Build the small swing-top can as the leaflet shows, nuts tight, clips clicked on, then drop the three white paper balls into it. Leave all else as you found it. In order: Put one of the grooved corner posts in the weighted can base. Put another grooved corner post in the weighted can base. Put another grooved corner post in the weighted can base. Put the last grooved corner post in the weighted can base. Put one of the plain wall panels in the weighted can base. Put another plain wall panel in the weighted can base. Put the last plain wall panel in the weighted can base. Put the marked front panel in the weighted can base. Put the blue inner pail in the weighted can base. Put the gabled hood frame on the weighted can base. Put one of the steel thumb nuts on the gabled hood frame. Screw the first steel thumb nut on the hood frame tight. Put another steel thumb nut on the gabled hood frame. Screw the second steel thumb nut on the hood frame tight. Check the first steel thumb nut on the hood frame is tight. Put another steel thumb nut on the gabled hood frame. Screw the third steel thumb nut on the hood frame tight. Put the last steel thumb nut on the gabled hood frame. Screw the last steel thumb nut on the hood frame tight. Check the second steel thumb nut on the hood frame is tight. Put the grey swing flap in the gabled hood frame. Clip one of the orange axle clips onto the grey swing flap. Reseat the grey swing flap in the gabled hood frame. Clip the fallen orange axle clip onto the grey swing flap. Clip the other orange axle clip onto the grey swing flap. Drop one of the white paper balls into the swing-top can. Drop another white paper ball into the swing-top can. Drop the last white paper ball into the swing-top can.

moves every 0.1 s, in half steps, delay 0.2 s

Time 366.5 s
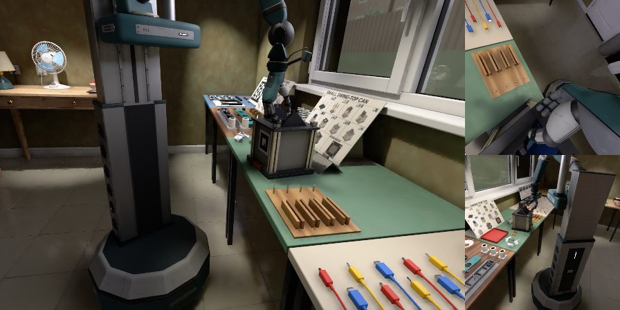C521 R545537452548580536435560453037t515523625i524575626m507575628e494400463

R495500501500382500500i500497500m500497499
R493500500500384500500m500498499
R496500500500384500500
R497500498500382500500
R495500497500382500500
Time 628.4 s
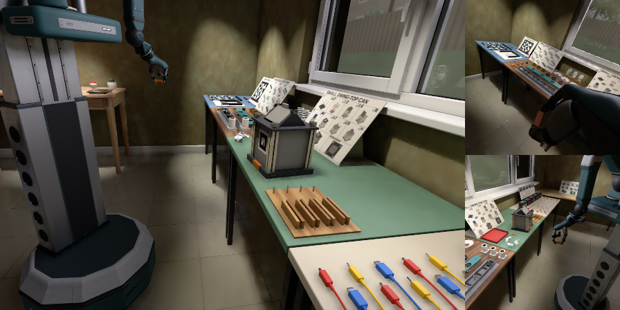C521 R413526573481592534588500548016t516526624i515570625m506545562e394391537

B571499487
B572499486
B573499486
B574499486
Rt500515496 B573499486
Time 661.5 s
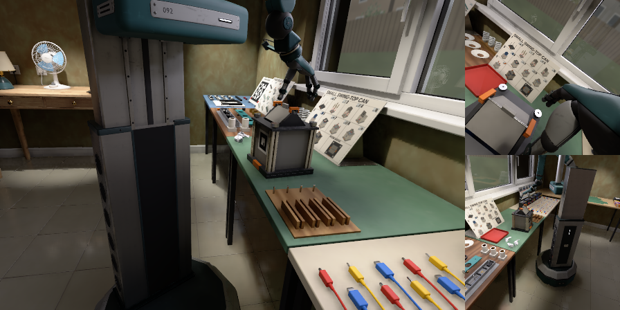C521 R556523460496599515595499530096t515488623i524606624m506605625e518385432

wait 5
R513498517498494499500t500516501i500485501m500487500
R527498537494486499500
R541500554490480497500t500511501i500487500m500487500
R551498567489476496500t500505500
R556498574487474495500t500504500i500499500m500499500
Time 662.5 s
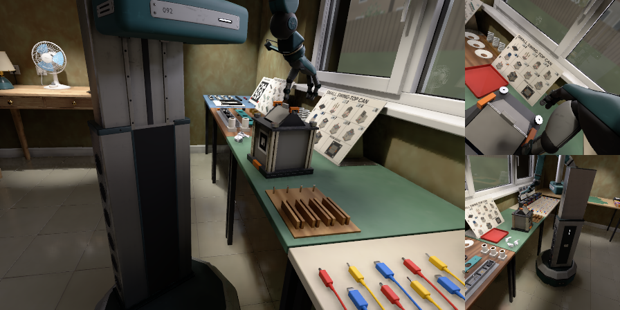C521 R560523465496599511593500536077t515501624i524592626m506595625e518386434

R554498571488474493500t500502500m500497500
R543498557491480495500
R530498540494486494500
R515498522498492496500
hold
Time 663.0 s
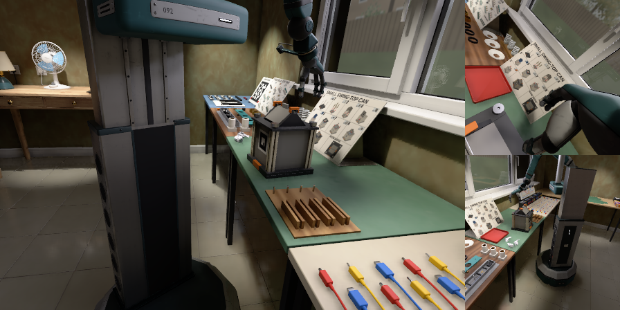C521 R574523481499600501584501555070t515505624i524590625m506590625e519391440

hold
hold
hold
B496500498
B490500496
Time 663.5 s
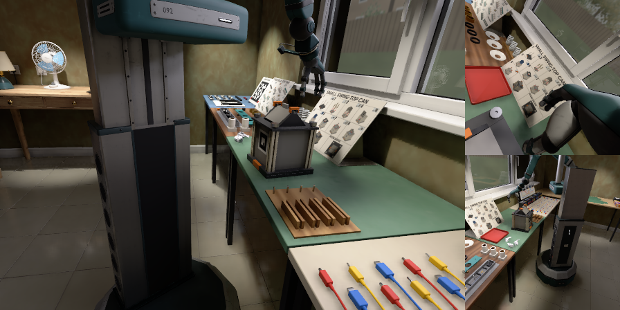C521 R576523484501600499582500558070t515504624i524590625m506589625e519393441

B483500492
B476500489
B469500486
B463501483
B457501479
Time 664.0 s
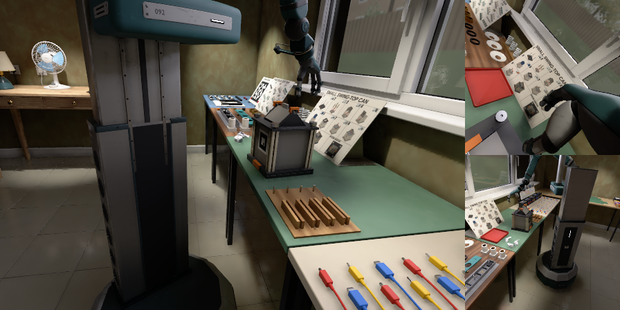C521 R572523487501600500583500555070t515504624i524590625m506589625e515393445

B451501479
R500500500 B446501477
B442501474
B438502472
B434502470
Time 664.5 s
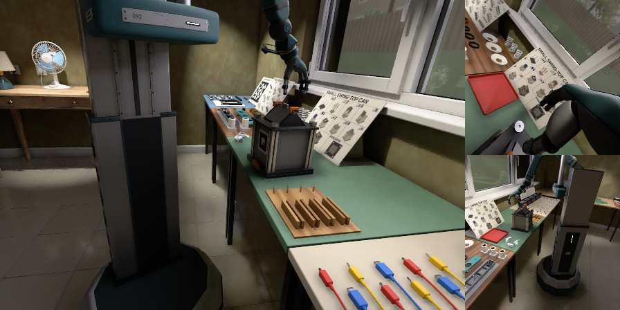C521 R562523498501600499588500548070t515504624i524590625m506589625e503393459

B431502470
B430502470
B429502469
B428502469
B428502468
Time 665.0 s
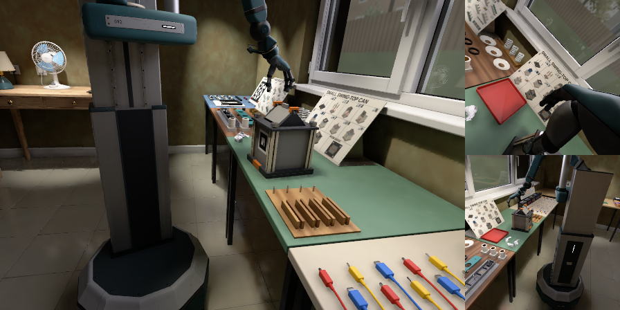C521 R550523513501600499592500539070t515504624i524590625m506589625e486393482

B429502468
B431502469
B434502470
B437502472
B440502474
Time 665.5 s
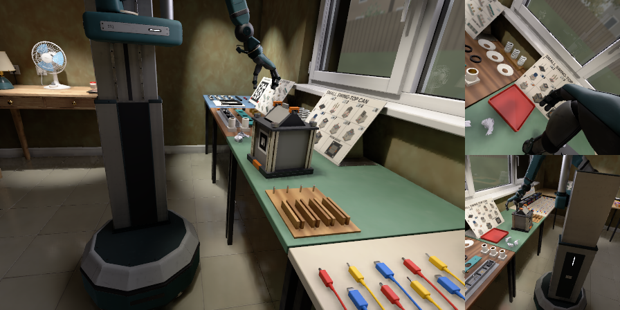C521 R537523533500600499596500526070t515504624i524590625m506589625e471393509

B444502476
B449501479
B454501481
B460501482
R500500500 B467501485
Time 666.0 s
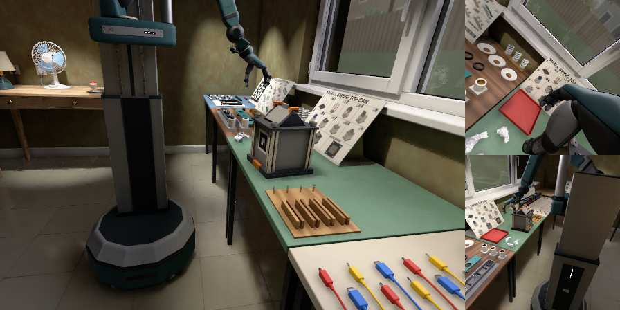C521 R531523548500600499598500518070t515504624i524590625m506589625e461393532

B474501489
B480501493
B487500496
B494500498
hold
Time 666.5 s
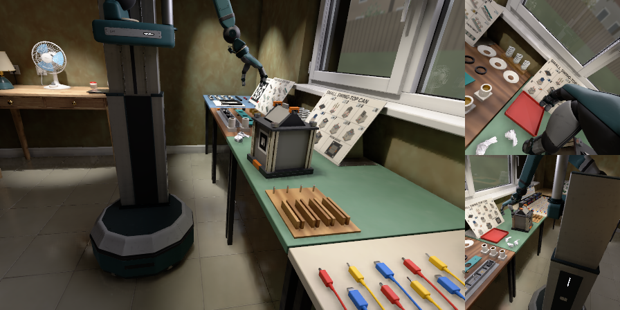C521 R527523557500600499599500512070t515504624i524590625m506589625e457393545

hold
hold
hold
B500500500
hold
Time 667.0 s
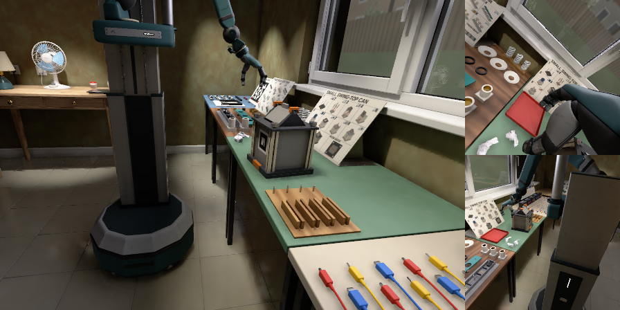C521 R527523558500600499599500512070t515504624i524590625m506589625e457393546

hold
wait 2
R496522500
R492548502
R489572503
R486586504500498500500
